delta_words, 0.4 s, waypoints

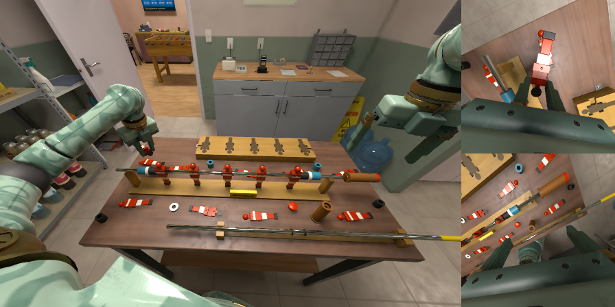R 353 247 265, 0 100 0, 94 0 -33, 110. L -320 399 433, -11 99 6, 61 2 79, 30. Base. Head 20 44. Camera 530, 0 69 72, 100 0 0

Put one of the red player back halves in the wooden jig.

R right 0 L right 105 down 13 away 60 tipaway 1 cw 26 close 10 B500500500
